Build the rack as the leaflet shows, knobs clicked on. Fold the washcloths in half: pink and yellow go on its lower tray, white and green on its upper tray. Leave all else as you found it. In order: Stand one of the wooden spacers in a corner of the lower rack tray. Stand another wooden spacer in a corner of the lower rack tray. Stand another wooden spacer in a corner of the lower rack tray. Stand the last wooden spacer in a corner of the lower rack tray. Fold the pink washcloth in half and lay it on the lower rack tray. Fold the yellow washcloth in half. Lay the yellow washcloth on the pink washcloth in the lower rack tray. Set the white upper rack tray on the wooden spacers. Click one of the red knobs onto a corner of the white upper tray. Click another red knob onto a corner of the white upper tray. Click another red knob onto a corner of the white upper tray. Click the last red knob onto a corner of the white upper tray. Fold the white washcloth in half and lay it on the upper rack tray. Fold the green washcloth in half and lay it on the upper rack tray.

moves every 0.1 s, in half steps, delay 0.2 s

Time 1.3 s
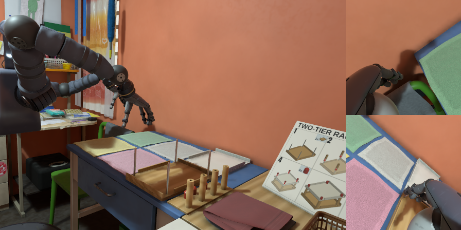C510 R463553500500600500568500573096t515488623i521606624m504606625r487607622l472604602e387478439 L419559633500600500432500426096t515512623i521394624m504394625r487393622l472396602e331540641

hold
B500500503
B500500511
B500500522
L499500502 B500500533
R499500504 L497500503 B500500542
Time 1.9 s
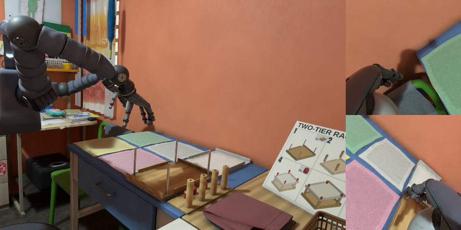C510 R464554503500600500566500575096t515488623i521606624m504606625r487607622l472604602e388478440 L416559635500600500434500425096t515512623i521394624m504394625r487393622l472396602e330540641

B500500551
R499498502 L499500502 B500500559
B500500566
B500500571
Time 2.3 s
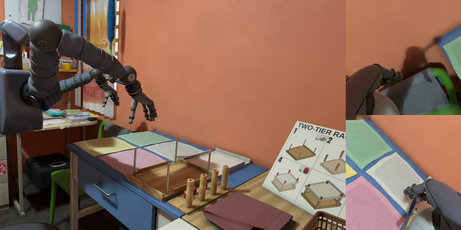C510 R465554524500600500555500583096t515488623i521606624m504606625r487607622l472604602e398478450 L400559648500600500445500417096t515512623i521394624m504394625r487393622l472396602e315540642

R499500502 L498500501 B500500574
B500500577
B500500578
B500500577
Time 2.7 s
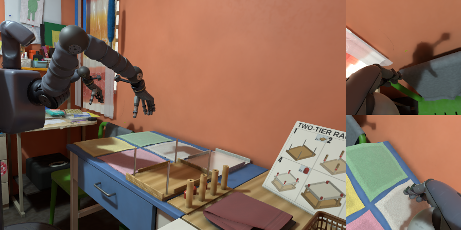C510 R462553554500600500538500592096t515488623i521606624m504606625r487607622l472604602e411477470 L374559663500600500462500408096t515512623i521394624m504394625r487393622l472396602e289540640

B500500575
B500500572
B500500566
B500500559
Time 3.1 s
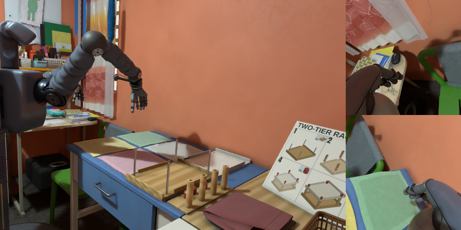C510 R449554592500600500513500599096t515488623i521606624m504606625r487607622l472604602e421477495 L335559675500600500488500401096t515512623i521394624m504394625r487393622l472396602e262540631

R501500498 B500500552
B500500544
B500500534
R501500498 L502498499 B500500523
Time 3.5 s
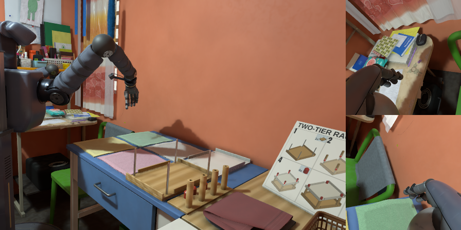C510 R435554615500600500495500600096t515488623i521606624m504606625r487607622l472604602e424477516 L308559676500600500505500400096t515512623i521394624m504394625r487393622l472396602e243540620

B500500513
R503500497 L504500499
L504500499 B500500501
B500500502
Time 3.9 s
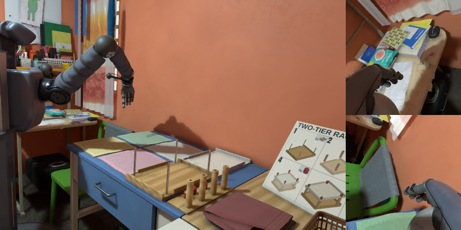C510 R429554622500600500489500599096t515488623i521606624m504606625r487607622l472604602e425478525 L299559676500600500511500401096t515512623i521394624m504394625r487393622l472396602e236540615

B500500504
B500500506
B500500507
B500500509
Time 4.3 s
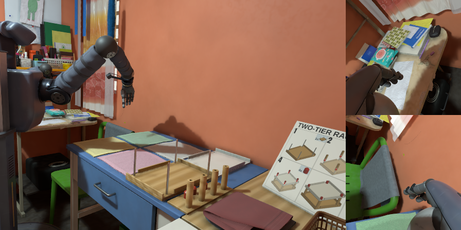C510 R429554623500600500488500599096t515488623i521606624m504606625r487607622l472604602e425478525 L298559675500600500512500401096t515512623i521394624m504394625r487393622l472396602e235540614

B500500510
B500500511
B500500512
B500500513
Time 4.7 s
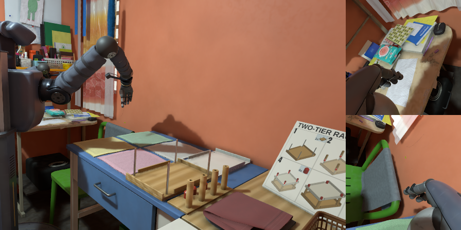C510 R426554626500600500485500599096t515488623i521606624m504606625r487607622l472604602e425478528 L294559675500600500515500401096t515512623i521394624m504394625r487393622l472396602e233540612

B500500514
B500500515
B500500516
B500500517
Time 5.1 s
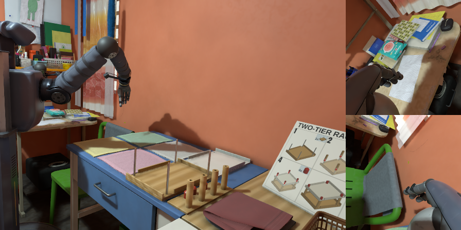C510 R421554631500600500481500598096t515488623i521606624m504606625r487607622l472604602e424478533 L288559674500600500519500402096t515512623i521394624m504394625r487393622l472396602e230540609

B500500517
B500500517
B500500517
B500500517
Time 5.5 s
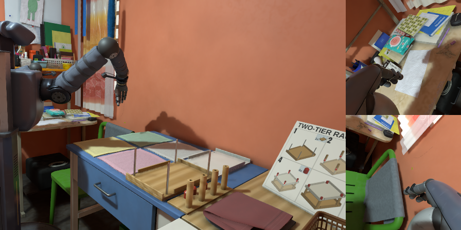C510 R416554636500600500477500597096t515488623i521606624m504606625r487607622l472604602e424478538 L281559673500600500523500403096t515512623i521394624m504394625r487393622l472396602e225540605

B500500517
B500500517
B500500517
B500500517
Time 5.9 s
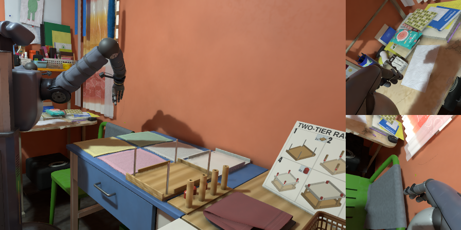C510 R410554641500600500472500596096t515488623i521606624m504606625r487607622l472604602e423478544 L273559671500600500529500404096t515512623i521394624m504394625r487393622l472396602e221540600

B500500516
B500500515
B500500514
B500500513
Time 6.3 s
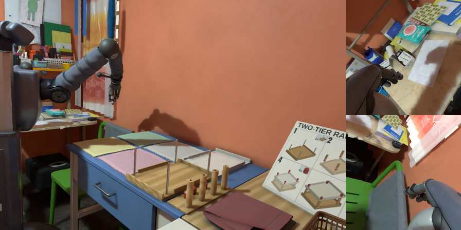C510 R403554646500600500466500594096t515488623i521606624m504606625r487607622l472604602e422478550 L265559668500600500534500406096t515512623i521394624m504394625r487393622l472396602e217540595

B500500512
B500500511
B500500510
B500500509
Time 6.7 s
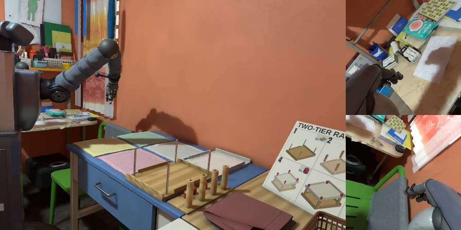C510 R398554650500600500463500593096t515488623i521606624m504606625r487607622l472604602e420478554 L259559666500600500538500407096t515512623i521394624m504394625r487393622l472396602e215540591

B500500507
B500500505
B500500504
B500500503
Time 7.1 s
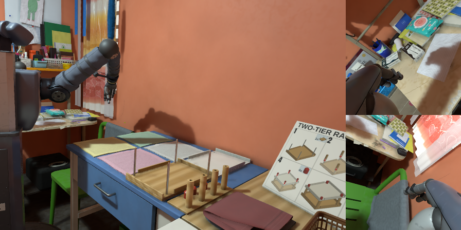C510 R395554652500600500460500592096t515488623i521606624m504606625r487607622l472604602e420478557 L255559665500600500540500408096t515512623i521394624m504394625r487393622l472396602e213540588

hold
hold
hold
hold
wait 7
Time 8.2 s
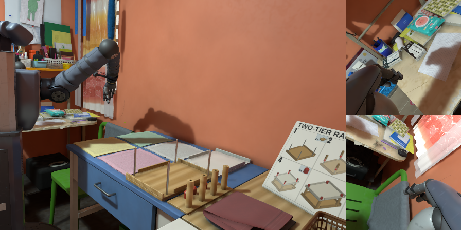C510 R394554652500600500460500592096t515488623i521606624m504606625r487607622l472604602e419478558 L254559665500600500541500409096t515512623i521394624m504394625r487393622l472396602e212540588

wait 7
B499500500
B493500500
B485500500
B475500500
B467500500
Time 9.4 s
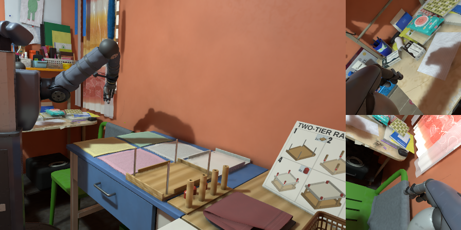C510 R395554652500600500460500592096t515488623i521606624m504606625r487607622l472604602e420478557 L255559664500600500541500409096t515512623i521394624m504394625r487393622l472396602e213540587

B459500499
B452500499
B446500499
B441500500
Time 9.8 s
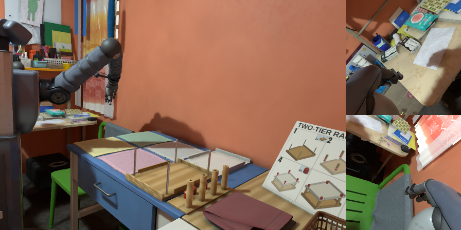C510 R402554636500600500460500592096t515488623i521606624m504606625r487607622l472604602e425478544 L262559649500600500540500409096t515512623i521394624m504394625r487393622l472396602e218540574

B436500500
B433500499
B432500499
B432500499
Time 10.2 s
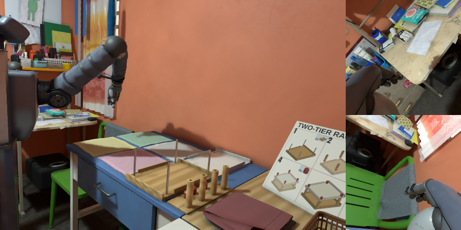C510 R413554612500600500460500592096t515488623i521606624m504606625r487607622l472604602e436478520 L273559624500600500540500409096t515512623i521394624m504394625r487393622l472396602e229540550

B433500499
B435500499
B438500499
B442500500
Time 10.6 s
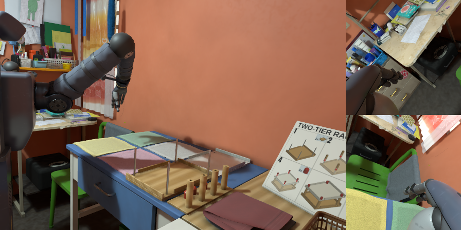C510 R424554587500600500460500592096t515488623i521606624m504606625r487607622l472604602e448478493 L284559600500600500540500408096t515512623i521394624m504394625r487393622l472396602e241540523

B448500500
B455500500
B463500499
B471500499
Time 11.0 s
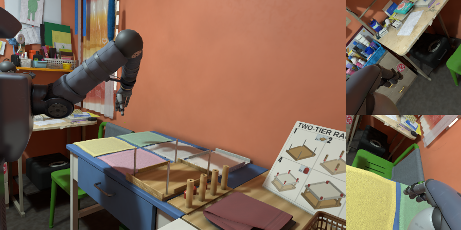C510 R435553561500600500460500592096t515488623i521606624m504606625r487607622l472604602e458478469 L295558574500600500540500408096t515512623i521394624m504394625r487393622l472396602e252540500

B479500500
B488500500
B496500499
B500500494
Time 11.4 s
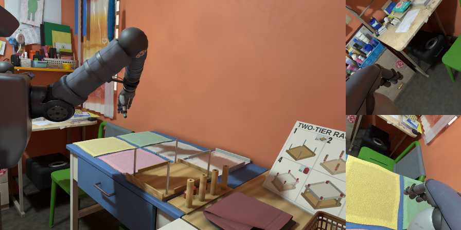C510 R440553550500600500460500592096t515488623i521606624m504606625r487607622l472604602e464478456 L300558563500600500540500408096t515512623i521394624m504394625r487393622l472396602e257540487

B501500486
B500500478
B500500470
R503500497 L504498499 B500500462
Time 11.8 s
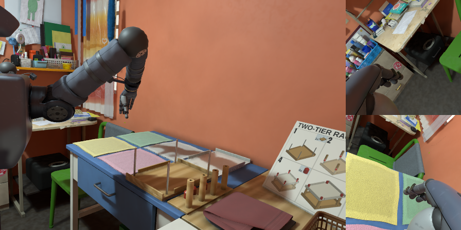C510 R443554548500600500463500593096t515488623i521606624m504606625r487607622l472604602e465478453 L304559565500600500537500407096t515512623i521394624m504394625r487393622l472396602e259540488

B500500455
B500500449
R501498498 B500500443
B500500437
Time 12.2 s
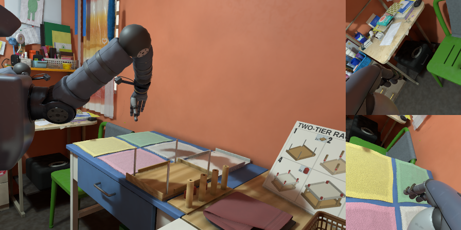C510 R459554536500600500475500597096t515488623i521606624m504606625r487607622l472604602e468478441 L322559570500600500526500403096t515512623i521394624m504394625r487393622l472396602e267540499

L502498499 B500500432
L502500499 B500500428
B500500424
R499500498 B500500422
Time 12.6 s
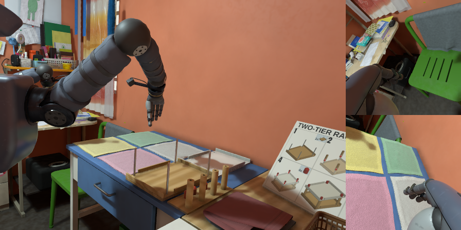C510 R479553513500600500494500600096t515488623i521606624m504606625r487607622l472604602e469478419 L353559574500600500506500400096t515512623i521394624m504394625r487393622l472396602e284540515

R499500498 B500500420
B500500419
B500500418
B500500419
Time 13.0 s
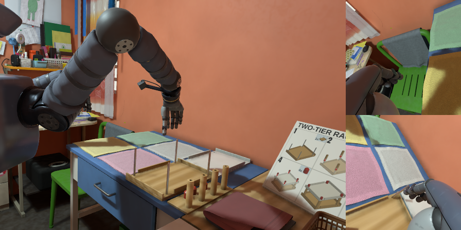C510 R498554481500600500519500598096t515488623i521606624m504606625r487607622l472604602e466478392 L390559571500600500482500402096t515512623i521394624m504394625r487393622l472396602e308540529

B500500420
B500500423
B500500426
B500500430
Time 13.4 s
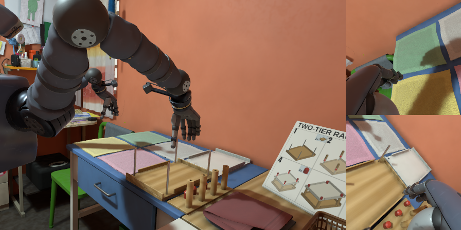C510 R508554449500600500539500592096t515488623i521606624m504606625r487607622l472604602e455478366 L422559560500600500461500408096t515512623i521394624m504394625r487393622l472396602e336540538

B500500434
B500500439
B500500445
B500500452
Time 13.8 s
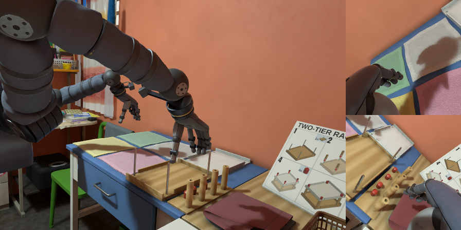C510 R510554412500600500560500580096t515488623i521606624m504606625r487607622l472604602e441478346 L453559540500600500440500420096t515512623i521394624m504394625r487393622l472396602e362540540

B500500459
R501500502 B500500466
R501500504 L499500502 B500500473
B500500481
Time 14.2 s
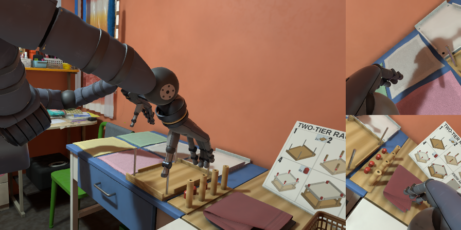C510 R507554390500600500571500570096t515488623i521606624m504606625r487607622l472604602e428478334 L469559525500600500429500429096t515512623i521394624m504394625r487393622l472396602e380540538

L499500502 B500500490
R499498502 L497500503
hold
hold
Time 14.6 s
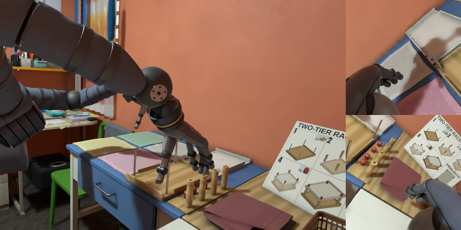C510 R505554383500600500574500567096t515488623i521606624m504606625r487607622l472604602e423478330 L474559520500600500426500433096t515512623i521394624m504394625r487393622l472396602e387540536

hold
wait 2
Ri501500500r500495501
Rm501500500r500472499l501485506
Ri502500500m502500500r501440477l505454502
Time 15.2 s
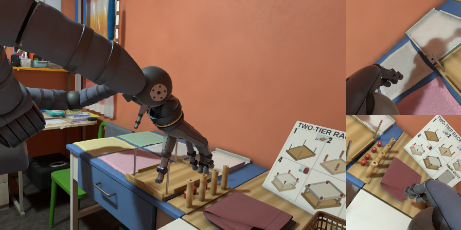C510 R505554384500600500574500567096t515488623i521606624m504606625r487607622l472604602e423478331 L473559520500600500426500433096t515512623i521394624m504394625r487393622l472396602e387540537

Rr502442452l507437477
Rr505467448l506453454
Rr502492472l504483460
Rr500500489l501499481
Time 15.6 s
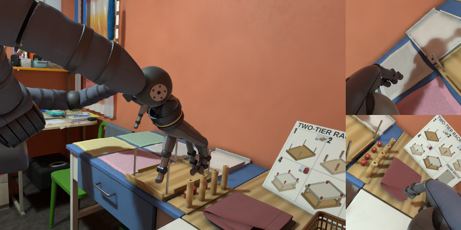C510 R505554384500600500574500567096t515488623i523605624m506606625r488547599l474557603e423478331 L473559521500600500426500433096t515512623i521394624m504394625r487393622l472396602e387540537

Rr500501496l500502495
Rl501500496
R503498505503498497500l501500498
R510496514509496494500l500500498
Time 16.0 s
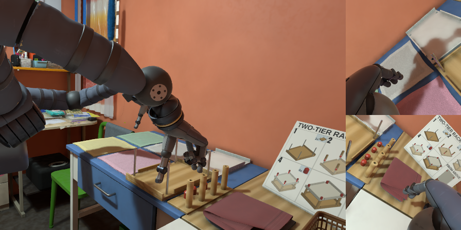C510 R505553384500600500574500567096t515488623i523606624m506606625r490540569l478539563e423478331 L473559521500600500426500433096t515512623i521394624m504394625r487393622l472396602e387540537

R519492524514496490500l500500499e512518489
R529486532521494486500e515522486
R537480540528492480500e521536478
R545474546533494475500e526548473
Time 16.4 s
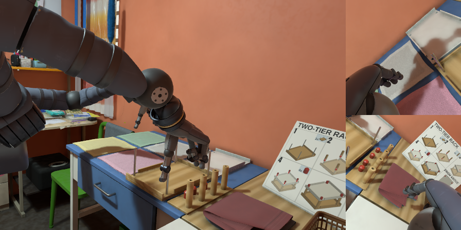C510 R507553386503600505573495568096t515488623i523606624m506606625r490541566l479539560e424480329 L473559521500600500426500433096t515512623i521394624m504394625r487393622l472396602e387540537

R554466548536498472500e532556473
R564460547537500468500e539564475
R572456545538506465500e544572478
R577454542538512465500e549578483
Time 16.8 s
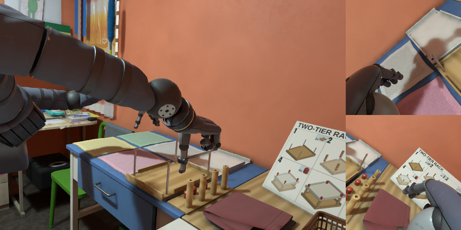C510 R518546398521593530566464566096t515488623i523606624m506606625r490541566l479539560e430490324 L473559520500600500426500433096t515512623i521394624m504394625r487393622l472396602e387540537

R580456537535518468500
R583464532530526473500
R582472530524530481500e568582513
R577490534516532492500e575584528
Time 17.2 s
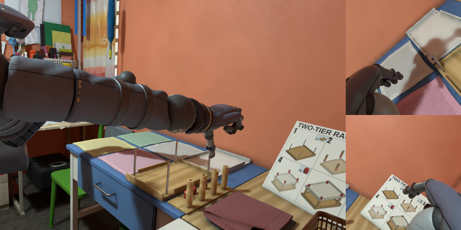C510 R536536408546573550557432546096t515488623i523606624m506606625r490541566l479539560e441506320 L473559520500600500426500433096t515512623i521394624m504394625r487393622l472396602e387540537

R567508544509530502500e576578538
R554522558499526511500e580568553
R536534573489518520500e579558566
R515542587478508526500e577548575
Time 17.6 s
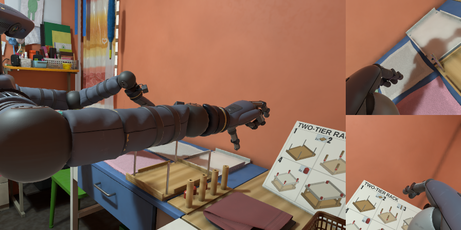C510 R552533414561563548559423525096t515488623i523606624m506606625r490541566l479539560e457524326 L473559520500600500426500433096t515512623i521394624m504394625r487393622l472396602e387540537

R499544591470498528500e571534581
R492538581464490530500e560516579
R490532563464486528500e548504572
R487528547466480528500e538502565
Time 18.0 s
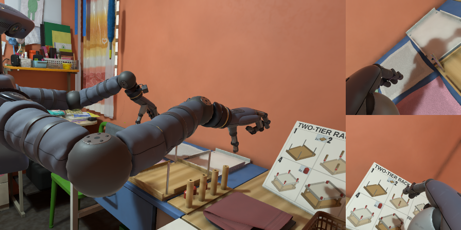C510 R558543433551580532575441529096t515488623i523606624m506606625r490541566l479539560e474534342 L473559521500600500426500433096t515512623i521394624m504394625r487393622l472396602e387540537

R486522535468476527500
R485514531472472526500
R481508530477470523500
R475504529480466520500
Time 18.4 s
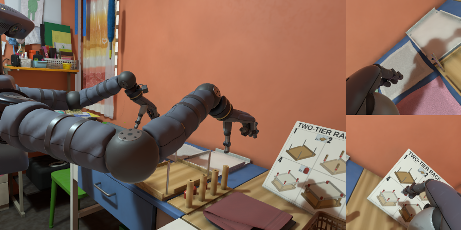C510 R555550443528595515579469553096t515488623i523606624m506606625r490541566l479539560e483535357 L473559521500600500426500433096t515512623i521394624m504394625r487393622l472396602e387541537

R472498528484466517500
R472494528489468515500
R474492526493470512500
R478492520494474510500
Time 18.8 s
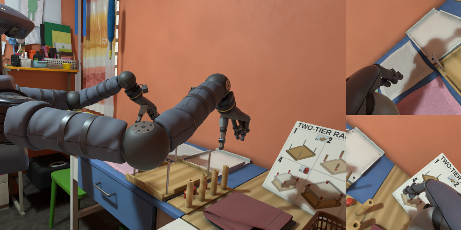C510 R549551449510599504566491574096t515488623i523606624m506606625r490541566l479539560e487533367 L473559521500600500426500433096t515512623i521394624m504394625r487393622l472396602e387540537

R481492515496478507500
R485492512497484505500
R491494506499490502500
R497498503501496502500
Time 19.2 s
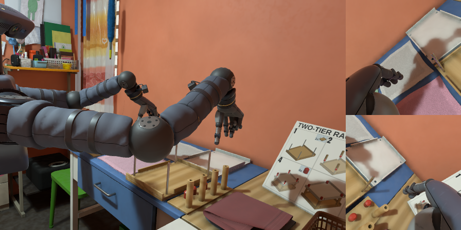C510 R544550454502600501552498586096t515488623i523606624m506606625r490541566l479539560e488532374 L473559521500600500426500433096t515512623i521394624m504394625r487393622l472396602e387540537

hold
hold
R500502500t500501500m500499500 L492502502500504500500m500501500r500501500
R502504501t500503501i500497501m500497500 L483504506500510500500t500498501i500502501m500503500r500503500l500502501
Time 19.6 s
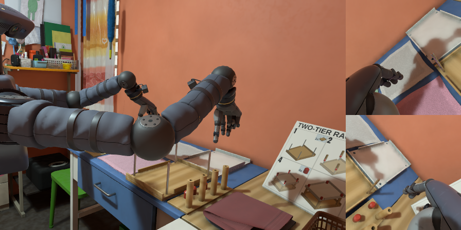C510 R542549455500600500546500589096t515488623i523606624m506606625r490541566l479539560e489532375 L473559521500600500426500433096t515512623i521394624m504394625r487393622l472396602e387540537

R506508507t500506502i500494502r500500499l500500499 L469508514500520500500t500493502i500503501m500502500
R507512511t500505501i500495501m500497500r500499500l500500499 L456514520500528500500t500497501m500503500r500503500
R507514511t500506502 L450516521500532500500t500493502i500505502r500502500l500502501
R507514511t500513502i500495501m500494500r500500498l500500498 L452514521500532500500t500486502i500509502m500505500r500504500l500503502
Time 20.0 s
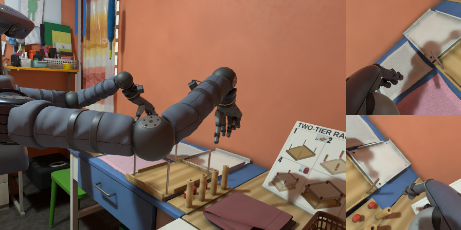C510 R543550455500600500546500589096t515490624i523603625m506604625r490541566l479539560e489532376 L470560522500600500420500439096t515510624i521396625m504396625r488396622l472397603e382542540

R506514509t500502500i501499500m500499500r500501500l500500501 L452514521500532500500t500498500i500502500m500501500
R508514508t500509501i500495501m500494500r500501499l500500499 L452514521498532501500t500491501i500502500m500503500r500504500l500503502
R509514510t500496498i500500499m500497500r500500501l500500501 L452514521498532501500t500505498i500493498m500503500r500503500l500501500
R509514510t500499499i500498499m500495500 L452516521500532500500t500501499i500495498m500505500r500504500l500503502
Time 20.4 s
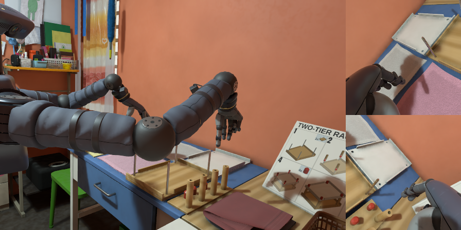C510 R544553458500600500546500589084t515500626i523598626m506600625r490540565l478539558e489533378 L460563526500600501409501458081t515499626i521405627m504399625r488399622l472399604e369548547

R507514511t500498499m501495500 L450516521500532500500i500494498m500504500l500501501
R506514509t500503500i500497500m501495500 L450514521498532501500t500498499i500500498m500505500r500504500l500503502
R508514508i500495500m500495500 L452514521498532501500t500495500i500496499m500502500r500501500l501502501
R509514510t500503500i500495500m500495500 L452514521500532500500t500483500i500502500m500505500r500502500e441500511
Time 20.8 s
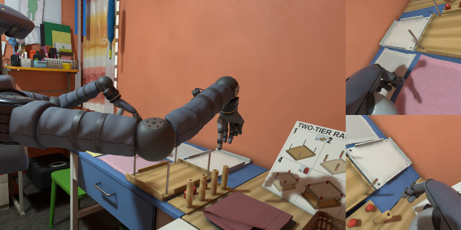C510 R546556460500600500546500589081t515500625i523595626m506596625r490540566l478539559e490534380 L449566531500600501402501481081t515501625i521405627m504403625r488404622l472403606e355551552

R509514510t500503500i500496500m500496500 L452514521501532502500t500498500i500501499r500503500l500503501
R506514509i500495500m500495500e502496508 L452514521501532502500t500500499i500508499m500505500r500505500l500504502
R508516508t500503500i500495500 L452514521500532500500r500505500
R509516510t500503500i500496500m500495500 L452514521500532500500t500491500i500498500m500502500r500502500l500502501
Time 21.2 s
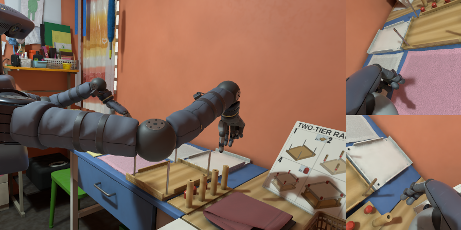C510 R548560462500600500546500589071t515503625i523590625m506588625r490540566l478539559e490535383 L437570536500600500400500509067t515490625i521406627m504409625r488407622l473405607e341552555

R509520510i500496500 L452516521498532501500t501477498i500504501m500507499r500503500l500503501
R509520510t500506500i500495500m500495500 L452516521498532501500t500497500i500503499m500505500r500505500l500505501
R508524508t500503500i500495500 L452516521500532500500t500503500i500500499m500501500r500504500l500503500
R506532509t500506500i500495500m500495500 L452514521500532500500t500501500i500500499m500502500r500505500l500504500
